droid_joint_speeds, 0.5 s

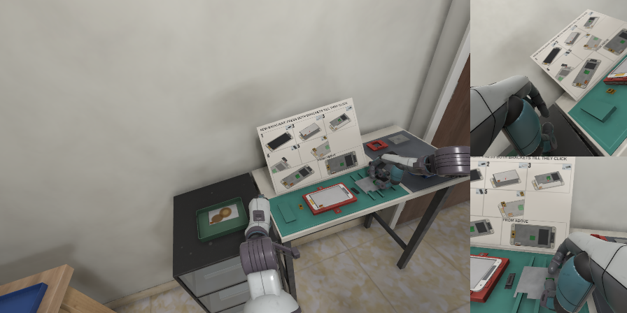R joints 29 63 -24 130 21 -61 93, 623 -291 13, 29 40 -87, 86 -50 6, 4, tips 24 41 133, 27 76 136, 9 54 93. L joints 43 33 -18 111 44 -46 -12, 780 158 65, 51 -21 -83, -65 53 -54, 3, tips 24 -41 133, 27 -75 135, 9 -54 93. Torso joints 475. Camera 353 385 729, 72 -32 -61, -55 -81 -21

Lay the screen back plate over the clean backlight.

[0.00, -0.01, 0.00, -0.01, -0.01, 0.01, 0.00, 1.00, -0.001, 0.009, -0.002, 0.000, -0.010, 0.000, 0.000, 0.000, 0.000, 0.00, 0.00, 0.00, 0.00, 0.00, 0.00, 0.00, 0.97, 0.000, 0.000, 0.000, 0.000, 0.000, 0.000, 0.000, 0.000, 0.000, 0.000]
